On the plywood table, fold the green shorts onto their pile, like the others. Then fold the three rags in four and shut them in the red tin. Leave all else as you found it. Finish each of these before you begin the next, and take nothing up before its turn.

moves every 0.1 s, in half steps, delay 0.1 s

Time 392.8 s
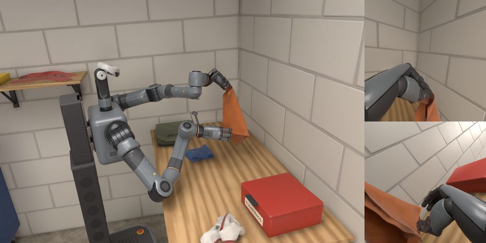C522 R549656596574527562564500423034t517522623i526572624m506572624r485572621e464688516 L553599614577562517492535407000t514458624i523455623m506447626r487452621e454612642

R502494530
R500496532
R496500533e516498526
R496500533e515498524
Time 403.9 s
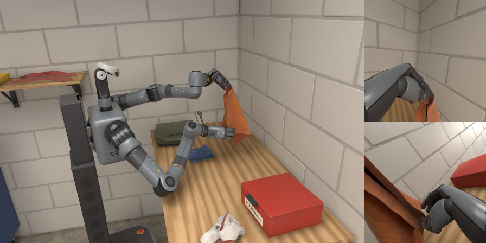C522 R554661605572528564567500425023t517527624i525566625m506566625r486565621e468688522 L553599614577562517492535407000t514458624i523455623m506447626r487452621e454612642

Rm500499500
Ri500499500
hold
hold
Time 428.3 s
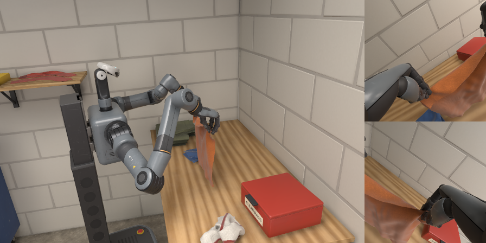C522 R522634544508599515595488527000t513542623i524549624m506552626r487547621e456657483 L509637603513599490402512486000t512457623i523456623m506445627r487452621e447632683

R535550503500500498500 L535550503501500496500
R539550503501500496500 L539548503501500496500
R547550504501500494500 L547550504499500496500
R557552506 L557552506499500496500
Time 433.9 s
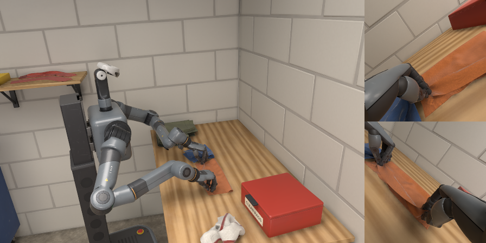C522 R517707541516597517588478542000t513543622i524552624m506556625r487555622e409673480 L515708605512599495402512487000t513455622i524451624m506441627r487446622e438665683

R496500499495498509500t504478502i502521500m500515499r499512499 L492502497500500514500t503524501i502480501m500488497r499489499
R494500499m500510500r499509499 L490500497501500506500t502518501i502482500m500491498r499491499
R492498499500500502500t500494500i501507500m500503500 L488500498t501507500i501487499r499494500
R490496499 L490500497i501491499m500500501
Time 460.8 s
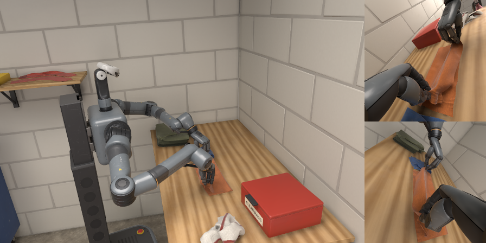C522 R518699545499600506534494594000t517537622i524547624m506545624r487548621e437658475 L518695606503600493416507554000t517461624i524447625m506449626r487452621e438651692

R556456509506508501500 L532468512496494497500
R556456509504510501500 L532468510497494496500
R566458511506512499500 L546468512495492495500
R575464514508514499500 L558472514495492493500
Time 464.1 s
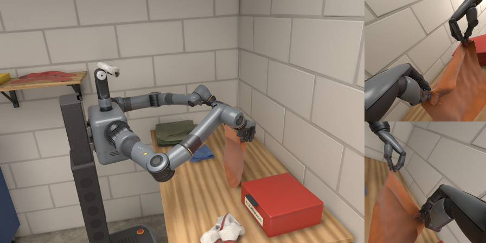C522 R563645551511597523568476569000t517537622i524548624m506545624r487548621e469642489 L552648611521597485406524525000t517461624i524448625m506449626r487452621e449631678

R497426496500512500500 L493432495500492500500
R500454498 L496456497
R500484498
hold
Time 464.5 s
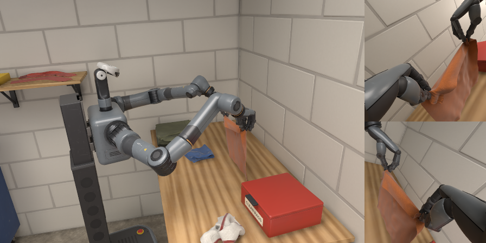C522 R563634550512597523572476565000t517537621i524548624m506545623r487548621e471638489 L551638611521597486405524522000t517461624i524448625m506449626r487452621e450627677

hold
hold
hold
hold
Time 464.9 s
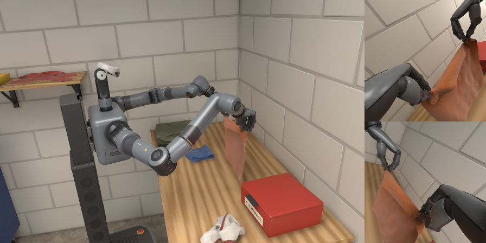C522 R563635550512597523572476565000t517537621i524548624m506545623r487548621e471638489 L551639611521597486405524522000t517461624i524448625m506449626r487452621e450627677

hold
hold
hold
hold
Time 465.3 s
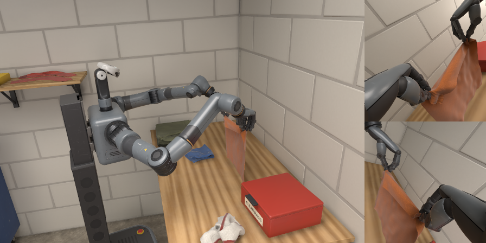C522 R563635550512597523572476565000t517537621i524548624m506545623r487548621e471638489 L551639611521597486405524522000t517461624i524448625m506449626r487452621e450627677

hold
hold
hold
hold
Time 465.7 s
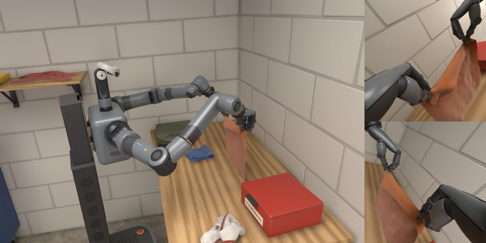C522 R563635550512597523572476565000t517537621i524548624m506545623r487548621e471638489 L551639611521597486405524522000t517461624i524448625m506449626r487452621e450627677

hold
hold
hold
hold
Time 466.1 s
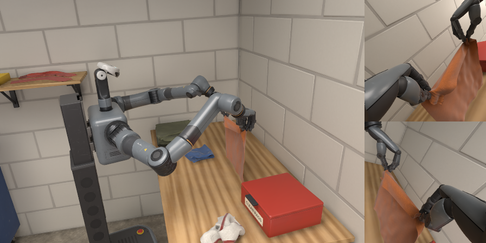C522 R563635550512597523572476565000t517537621i524548624m506545623r487548621e471638489 L551639611521597486405524522000t517461624i524448625m506449626r487452621e450627677

hold
hold
hold
hold
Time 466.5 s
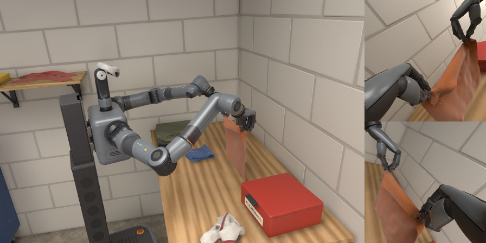C522 R563635550512597523572476565000t517537621i524548624m506545623r487548621e471638489 L551639611521597486405524522000t517461624i524448625m506449626r487452621e450627677

hold
hold
hold
hold
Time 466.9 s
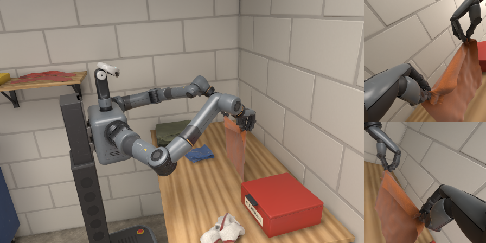C522 R563635550512597523572476565000t517537621i524548624m506545623r487548621e471638489 L551639611521597486405524522000t517461624i524448625m506449626r487452621e450627677

hold
hold
hold
hold
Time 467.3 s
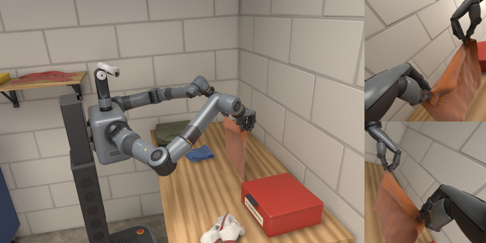C522 R563635550512597523572476565000t517537621i524548624m506545623r487548621e471638489 L551639611521597486405524522000t517461624i524448625m506449626r487452621e450627677

hold
hold
hold
hold
R487512496 L483512494
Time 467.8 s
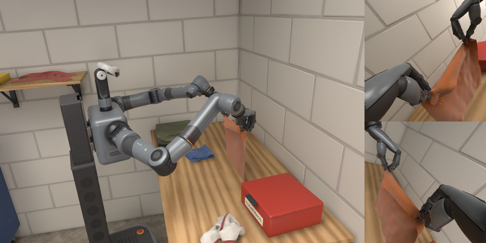C522 R563635550512597523572476565000t517537621i524548624m506545623r487548621e471638489 L551639611521597486405524522000t517461624i524448625m506449626r487452621e450627677

R475528491 L466526488
R466538490 L460538491
R465542493498502500500 L462542491500500502500
R467544492498502502500 L467546492e489516522
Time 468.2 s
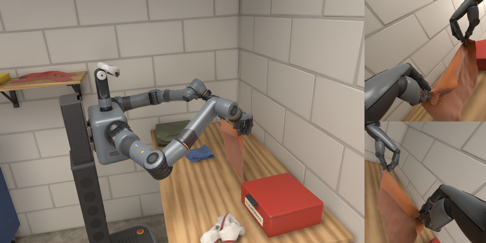C522 R558641549512597523572476565000t517537621i524548624m506545623r487548621e464641484 L545645609521597486405524522000t517461624i524448625m506449626r487452621e448632681

R465546493498500502500e465520478 L467548492501500504500e488518518
R458548491498498502500e459522477 L458548491501500504500e487524520
R448550489497500504500e453532478 L446550489501500504500
R442552488497500504500e453538482 L440550488503500506500
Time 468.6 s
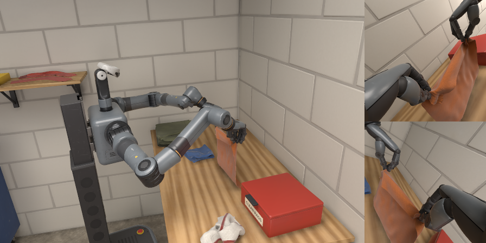C522 R549651547511597521572478565000t517537621i524548624m506545623r487548621e455647479 L536655607519597486405522522000t517461624i524448625m506449626r487452621e445637686

R442552488497500504500 L442550490503500506500
R444554487497500504500 L444552487501500506500
R444554487497500504500 L444554487501500506500
R444552487497500504500 L444554487
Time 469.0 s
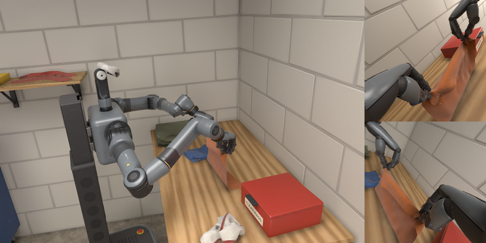C522 R537663544508598519573481566000t517537621i524548624m506545623r487548621e443656477 L524667604516598487404518522000t517461624i524447625m506449626r487452621e441643690

R444554487 L444554487501500504500
R444556487496500503500 L442556488
R444556487 L444556487501500504500
R444558489497500504500 L444556487501500506500
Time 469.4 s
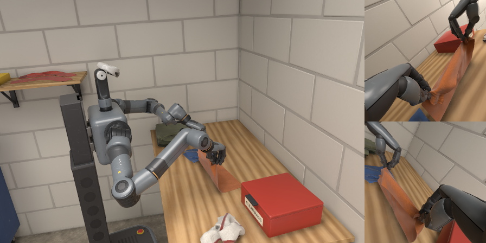C522 R524675541507598517574484566000t517537621i524548624m506545624r487548621e429665476 L511679601514598488404516522000t517461624i524447625m506449626r487452621e437650692

R452554490 L452552490e487522506
R492538499 L492536499
R538518509 L538518509
R562510514 L562510512
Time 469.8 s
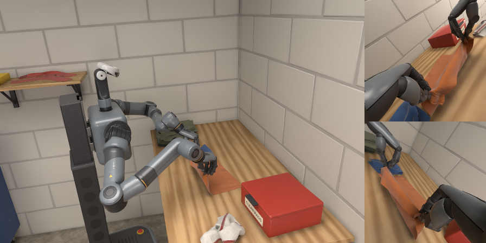C522 R518684540505599516574485566000t517537621i524548624m506545624r487548621e426667477 L506688600512599488404514522000t517461624i524447625m506449626r487452621e436653693

R564512514 L564510514
R554520513498500500500 L552516511500500502500
R546528512498500502500 L542524509501500504500
R544534510496500503500 L538530509501500504500
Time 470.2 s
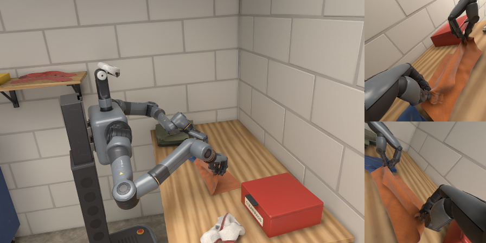C522 R531688543504599515574487566000t517537621i524548624m506545624r487548621e438664478 L518691603510599488403512522000t517461624i524447625m506449626r487452621e439653689

R543534508496500503500 L535528507501500504500
R527520506 L523518505
R508506503 L508506501
hold
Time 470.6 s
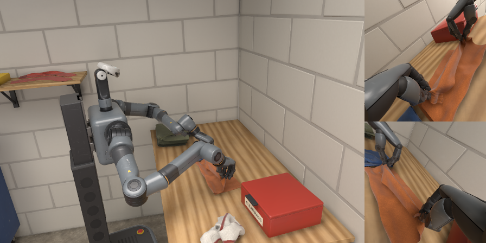C522 R539694545501599513574490567000t517537621i524548624m506545624r487548621e443664479 L524696604507599489403509523000t517461624i524447625m506449626r487452621e440654687

hold
hold
hold
L500500502
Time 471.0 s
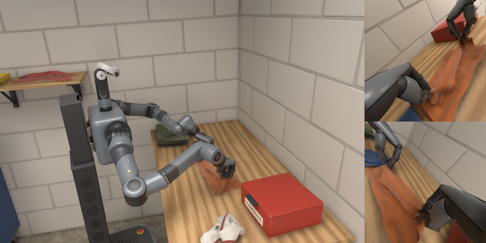C522 R538694545502599513574490567000t517537621i524548624m506545624r487548621e443664479 L524696604507599489403510522000t517461624i524447625m506449626r487452621e440654687

L500500502
hold
hold
hold
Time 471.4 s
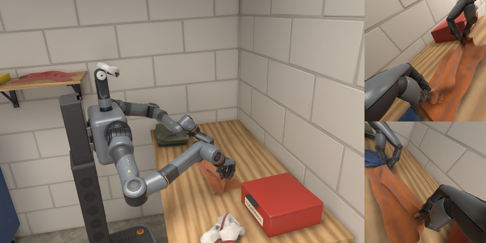C522 R538693545502599513574490567000t517537621i524548624m506545624r487548621e443664479 L524696604508599489403510522000t517461624i524447625m506449626r487452621e440654687

L500500500
R494494499 L490498497500500498500
R477484497502500498500 L465490493499500496500e490498513
R463474495503500496500 L444486489499500496500
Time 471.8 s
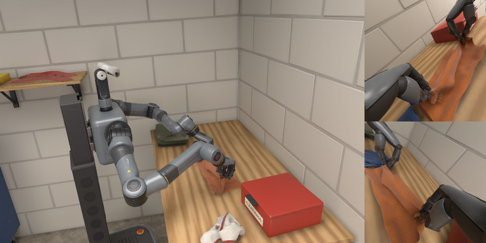C522 R537692544503599514574489567000t517537621i524548624m506545624r487548621e441664479 L521696604509599489403511522000t517461624i524447625m506449626r487452621e439654688

R457468494 L434482487499500496500
R457472494502500498500 L434486487499498496500
R459480495 L437496484500496498500
R459488495 L437506484500494500500
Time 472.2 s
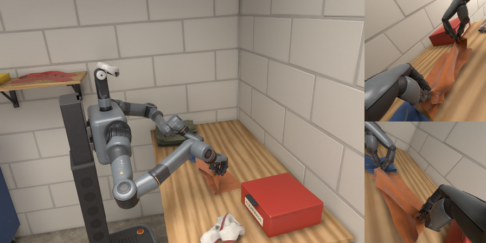C522 R527686543505599516573486566000t517537621i524548624m506545624r487548621e432665477 L507693601512599488403514521000t517461624i524447625m506449626r487452621e435657692

R457490494 L437506484500492502500e492512503
R471492498 L456506488500494502500
R513504504e516488498 L502504498
R546516512498500502500 L540504509501500504500
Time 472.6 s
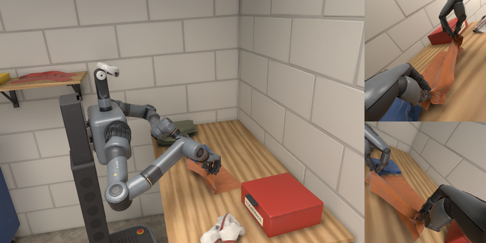C522 R523685543505599515573486566000t517537621i524548624m506545624r487548621e429665476 L499694598512599489402514517000t517461624i524447625m506449626r487452621e434659692

R560520514 L558504512
R560524512498500502500 L556508511501500504500
R556536513497500504500 L544518510501498504500
R554548513497500504500 L538528509501496506500
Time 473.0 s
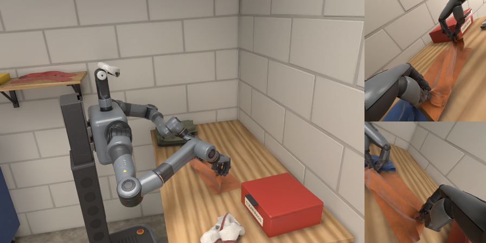C522 R536691546502599514574490567000t517537621i524548624m506545624r487548621e442662478 L511696601509599489402511517000t517461624i524447625m506449626r487452621e437658689

R556554513496502503500 L535534507501494506500
R554552511494502503500 L535534507501496506500
R544542510496500503500 L529530506501498506500e510498487
R534532510496500503500 L523524505501500504500
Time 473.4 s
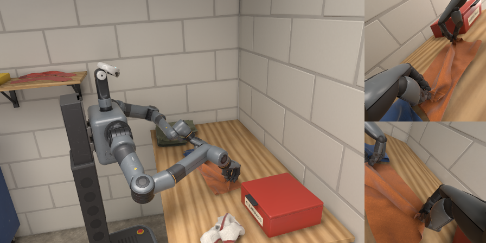C522 R547702548499599510574494567000t517537621i524548624m506545624r487548621e452663483 L518704602504599490401505514000t517461624i524447625m506449626r487452621e439658686

R529530508496500503500 L521520505501500504500
R525524507 L519518504
R514514502 L512510502
hold
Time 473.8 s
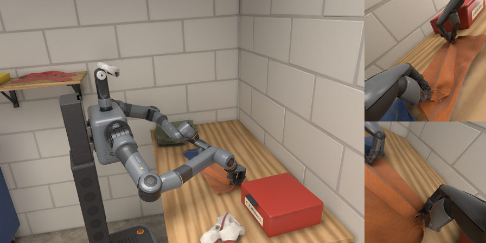C522 R552707549497600509574496567000t517538621i524548624m506545624r487548621e457665487 L522707603502600490401503514000t517461624i524447625m506449627r487452621e440659684

hold
hold
hold
hold
